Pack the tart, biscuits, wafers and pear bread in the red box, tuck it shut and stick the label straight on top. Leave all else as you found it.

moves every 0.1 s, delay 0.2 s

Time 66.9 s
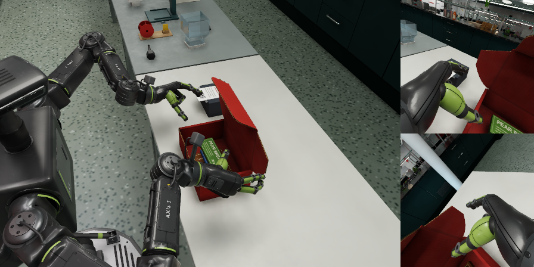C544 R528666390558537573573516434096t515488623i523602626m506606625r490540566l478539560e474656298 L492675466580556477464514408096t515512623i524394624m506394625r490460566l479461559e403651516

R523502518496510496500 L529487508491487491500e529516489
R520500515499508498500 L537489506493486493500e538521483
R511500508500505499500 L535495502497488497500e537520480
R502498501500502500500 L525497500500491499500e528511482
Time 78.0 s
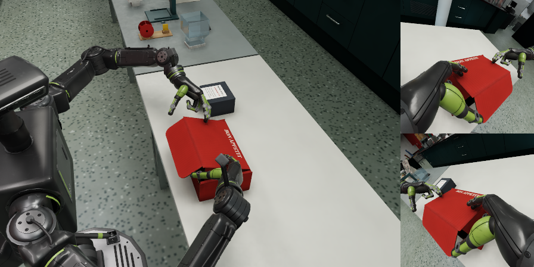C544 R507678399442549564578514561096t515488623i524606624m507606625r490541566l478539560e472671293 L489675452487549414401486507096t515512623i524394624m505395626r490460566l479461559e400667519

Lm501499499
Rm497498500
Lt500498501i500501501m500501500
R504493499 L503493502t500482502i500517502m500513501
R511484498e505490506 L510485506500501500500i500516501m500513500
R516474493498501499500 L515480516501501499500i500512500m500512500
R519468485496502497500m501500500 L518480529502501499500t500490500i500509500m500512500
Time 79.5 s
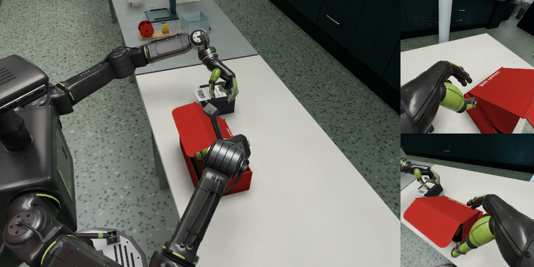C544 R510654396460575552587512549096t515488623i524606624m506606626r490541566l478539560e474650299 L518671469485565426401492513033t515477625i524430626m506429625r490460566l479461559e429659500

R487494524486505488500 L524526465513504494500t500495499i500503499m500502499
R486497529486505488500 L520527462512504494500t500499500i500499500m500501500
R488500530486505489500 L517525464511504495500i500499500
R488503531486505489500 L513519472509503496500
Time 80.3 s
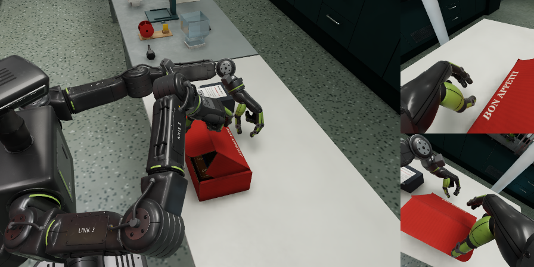C544 R502652416495598519595499533096t515488623i524606624m506606626r490541566l478539560e476628325 L538690448488586451403499524027t515474624i524432625m506432625r490460566l479461559e446661476

R494502515493503494500
R497500506497501497500
R498499501
hold
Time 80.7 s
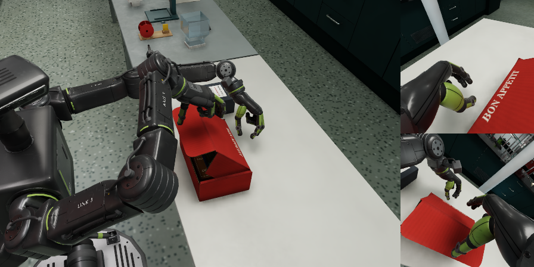C544 R499654426507600503596492528096t515488623i524606624m506606626r490541566l478539560e473621341 L538691447488586451403500524027t515474624i524432625m506432625r490460566l479461559e446661476

hold
hold
hold
hold
L498499499
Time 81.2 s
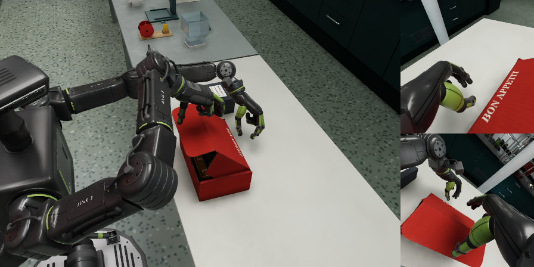C544 R499654427508600502596491528096t515488623i524606624m506606626r490541566l478539560e473621342 L538691447488586451403500524027t515474624i524432625m506432625r490460566l479461559e446661476

hold
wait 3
Ri499500500r500498507l501500502
Ri498500500m499500500r499505532l502496516
Ri498500500m498500500r497535553l498514541
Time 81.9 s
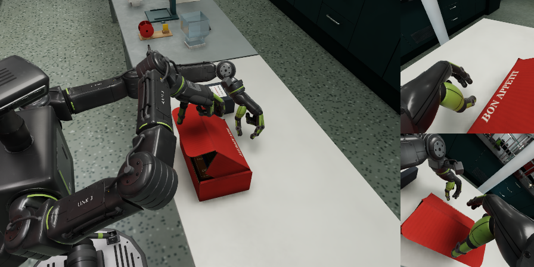C544 R499654427508600502596491528096t515488623i524606624m506606626r490540566l478539560e473621342 L538691447488586451403500524027t515474624i524432625m506432625r490460566l479461559e446661476

Ri498500500r497558545l493549544
Rr498555521l492563524
Rr501529503l494546502
Rr501514498l500519494
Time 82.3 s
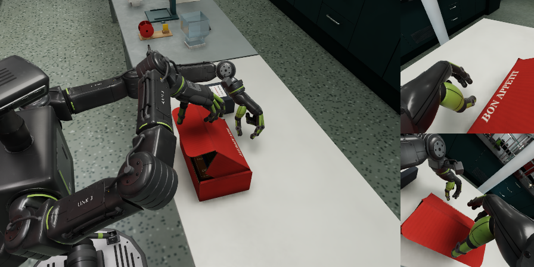C544 R499654427508600502596491528096t515488623i521606624m504606626r487583623l474569609e473621342 L538691447488586451403500524027t515474624i524432625m506432625r490460566l479461559e446661476

Rt500502501i500497501m500498500r501503499l501502499
R499500499500500501500t500511501i500484501m500488499r500491499l501496502 L495504499e497500508
R499502500499500503500t500512501l500495502 L491510498
R500503501499500504500t500513501i500494500m500489500r500491500l499496502 L489511498
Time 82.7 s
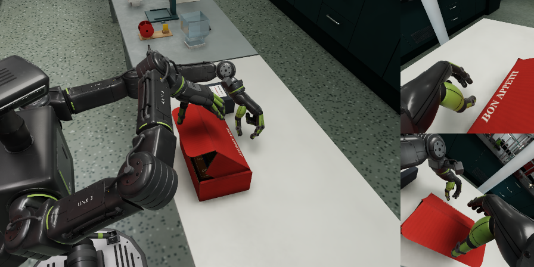C544 R499654427508600502596491528096t515489623i521604625m504605626r488602622l473597606e473621342 L538691447488586451403500524027t515474624i524432625m506432625r490460566l479461559e446661476

R499504501498500505500i500498500r500496500l500497501 L488506497
R499506500498500507500m500496500 L491502497
R499507500498500508500t500495499i500498500m500499500 L495500498
R500507500498500508500t500501500i500495500m500496500
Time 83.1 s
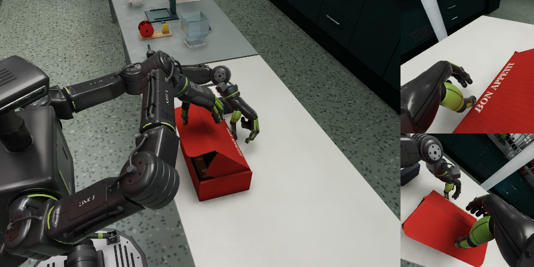C544 R499656427501600500596499528072t515504626i521591625m504592625r488591622l472592608e474622343 L534695446488586451403500524026t515473624i524432625m506432625r490460566l479461559e442663484

R500507500498500508500t500499499i500499500m500499500 Lt500502500
R499506500498499506500t500509500i500496500m500498500
R499504501498500505500t500498499i500502500m500501500
R499503500499500504500t500499500
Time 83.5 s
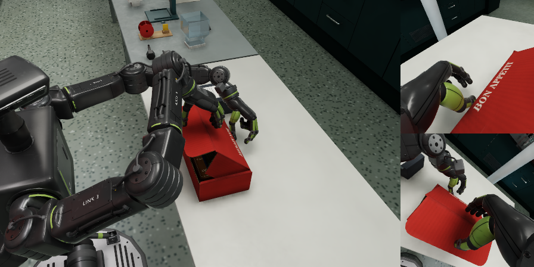C544 R498659427489599497595511528070t515503625i521588625m504589625r488590622l473592608e475625346 L533695446488586451403500524026t515473624i524432625m506432625r490460566l479461559e441663486

R499503500499500503500
R497505498500500499500 Lt501503500
R494509497502500494500t500501500 Lt501503501
R494511497504500488500e500498487
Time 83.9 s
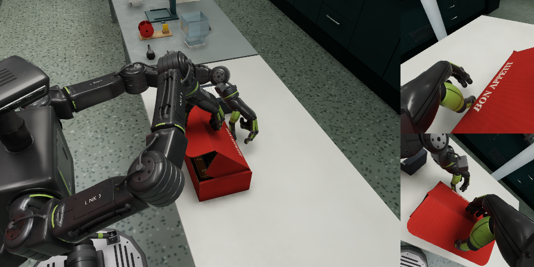C544 R498661428484599495594517528071t515503625i521589625m504590625r488590622l473592608e476626348 L533695446488586451403500524026t514473624i524432625m506432625r490460566l479461559e441663486

R496511498505500485500
R498511499505500484500
R500513500505500483500
R503514500505500484500 Lt501501500
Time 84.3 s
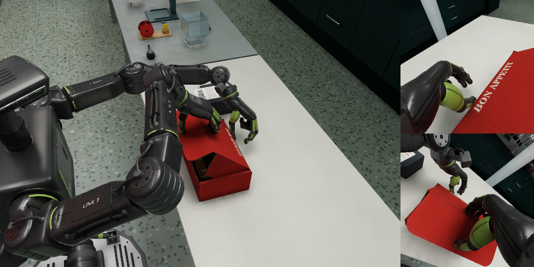C544 R497666427502600501596498529071t515503625i521589625m504590625r488590622l473592608e476626343 L533695446488586451403500524028t515475625i524432625m506432625r490460566l479461559e441663486

R505516500504500486500
R507518502503500489500t500502500
R508521503502500493500e504508504
R508521502t499503500e504508503
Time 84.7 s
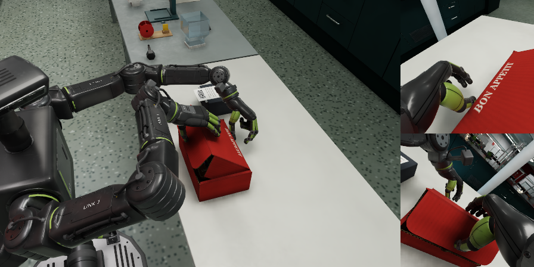C544 R499673428524597507593475528073t515502624i521589625m504590625r488590622l473592608e477627341 L533695446488586451403500524027t515474625i524432625m506432625r490460566l479461559e441664486

R505519501t500504500
R501515499499500504500t500505500
R499512499498500508500t500506500 Lt502501500
R496507498497501512500t500507500
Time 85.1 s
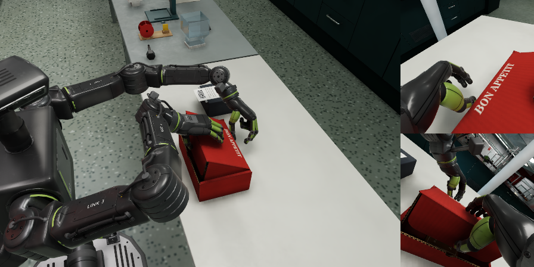C544 R502681429527596508592472528074t515501624i521589625m504590625r488590622l473592608e478630342 L533695446488586451403500524027t515474625i524432625m506432625r490460566l479461559e441664485

R494505497495500516500
R491502497495500517500t500507500m500496500 L504490500
R489500496495500516500t500508501m500494501 L510479503
R485501495496500513500i500497501m500492501 L506466507502498498500t499500500
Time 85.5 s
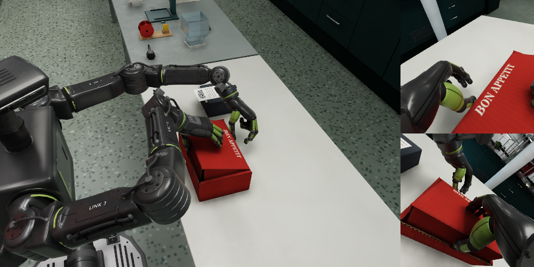C544 R500683428510599503595489528077t515502624i521592625m504595625r488590622l473592608e479632343 L533695446488586451403500524027t516474624i524432625m506432625r490460566l479461559e441664485

R482502494497500510500t500500501i500499500m500493500 L496458512503496497500
R481503494498500506500t500496500e500499498 L485464519504494495500
R482504495499500503500m500495500e499497498 L477479524506493493500
R485505496499500502500t500497500 L473491526507492492500
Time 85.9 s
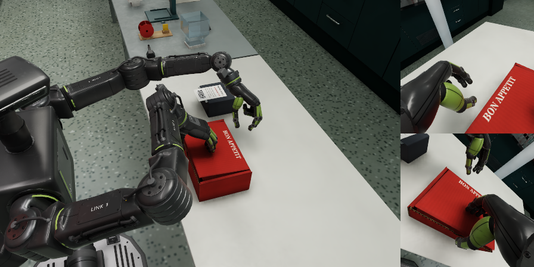C544 R494684426494600498596506528066t515508625i521589626m504589625r488590622l473592608e480633343 L535681450492588453402502520028t516475624i524432625m506432625r490460566l479461559e442657483

R487507496t500498500m499498501 L468493528507491491500e456492544
R489508496m499500500 L463492531508490489500e447491543
R492506497 L459492534509489489500e445493538
R496501498m500501500 L458493534509489489500e446497531
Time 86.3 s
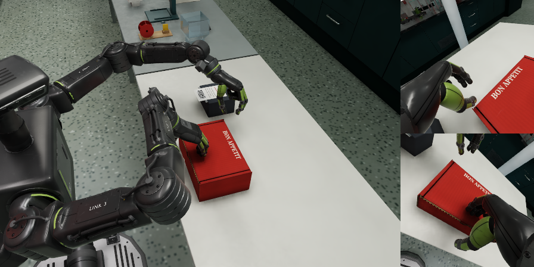C544 R488687424492600497596509528069t515504625i521589625m504586626r488590622l473592608e479632342 L523677463510592463401514508028t515475624i524432625m506432625r490460566l479461559e426653502

R500489498500499501500m501502500 L459493533509489489500
R503476497500497501500m501503500 L460494533509489489500
R509473490500491500500 L460493533509489489500
R515481483500485500500 L460494532509489490500
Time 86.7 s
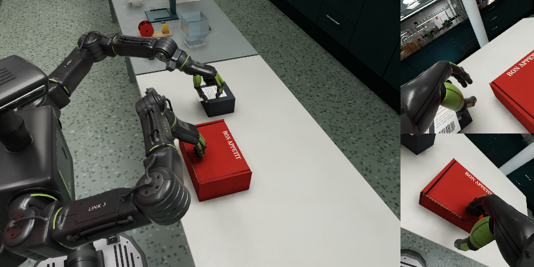C544 R486685424491600497595509529070t515504625i521590625m504588625r488590622l473592608e479632342 L506674479531593479405531493028t515475624i524432625m506432625r490460566l479461559e402651517

R519489478500482501500 L464498531510489490500
R519493478500481501500 L471503528510489489500
R519494479500481500500 L482515523510488489500
R519495479500480500500 L492525517509488490500
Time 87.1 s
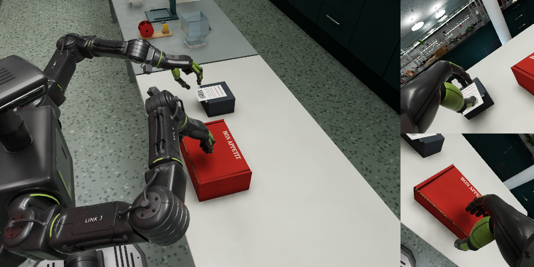C544 R493678417492599495586510550071t515504625i521589625m504590625r488590622l473592608e479633331 L491673494549587498414548483028t515475624i524432625m506432625r490460566l479461559e380656523

R519495479500480501500e498510477 L501527509508491491500
R519495479499481501500 L506524503506494493500
R519494478500481500500 L505515500504496496500
R518494479500480500500
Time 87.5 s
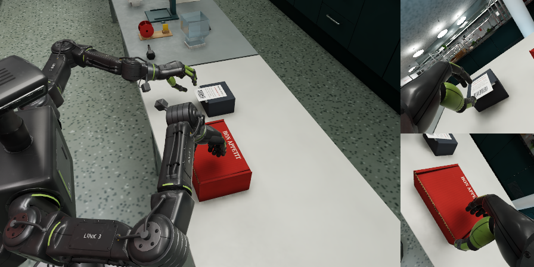C544 R502676408493599491568511572071t515504625i521589625m504590625r488590622l473592608e479639320 L489683501560578516425562477028t515475624i524432625m506432625r490460566l479461559e373663523

R518494478500480500500 L500499499
R518494478499481500500
R519495479499481501500
R519495479499480501500
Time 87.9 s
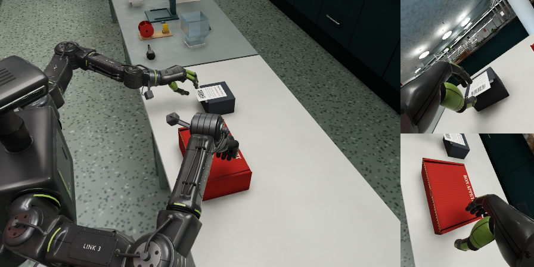C544 R510674399495599489544512589071t515504625i521589625m504590625r488590622l473592608e479644314 L490686502561577519427564476028t515475624i524432625m506432625r490460566l479461559e375664523

R518495479500480500500
R517494479500481500500
R515495482499484500500
R511496487499488500500
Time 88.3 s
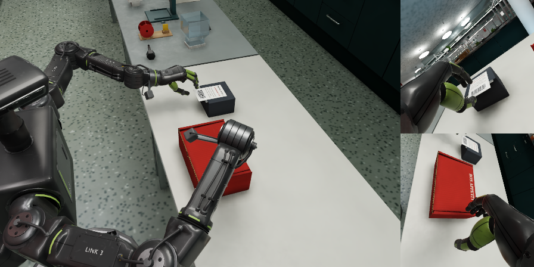C544 R518672390498599487517513598071t515504625i521589625m504590625r488590622l473592608e480647313 L490686502561577519427564477028t515475624i524432625m506432625r490460566l479461559e375664523

R506497493500493500500
hold
R499499499 L499499499
hold
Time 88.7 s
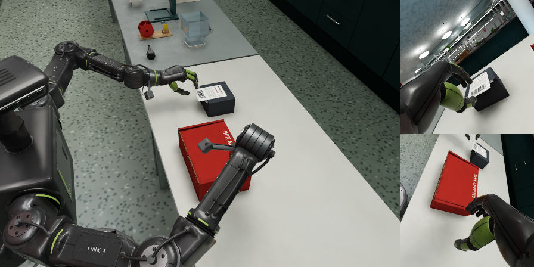C544 R523671385499599487502513599071t515504625i521589625m504590625r488590622l473592608e481648315 L490686502561577520427564477028t515475624i524432625m506432625r490460566l479461559e375664523

hold
hold
Le501496499
R500499498 L500499499
hold
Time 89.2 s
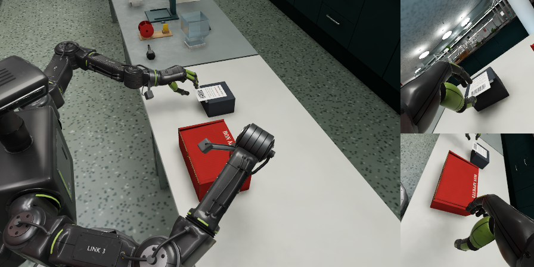C544 R523671385499599486502514599071t515504625i521589625m504590625r488590622l473592608e481648315 L490686502561577520427564477028t515475624i524432625m506432625r490460566l479461559e375664523

L500499499
hold
hold
L503508500500501500500t500503500i500496500m500496500
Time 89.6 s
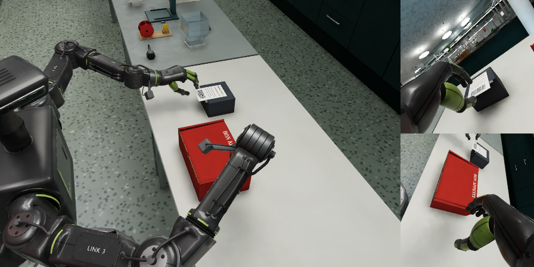C544 R523671385499599486502514599071t515504625i521589625m504590625r488590622l473592608e481648315 L490686501561577519427564477028t515475624i524432625m506432625r490460566l479461559e375663523

L508517502
L514518504
L517513504
L516507504
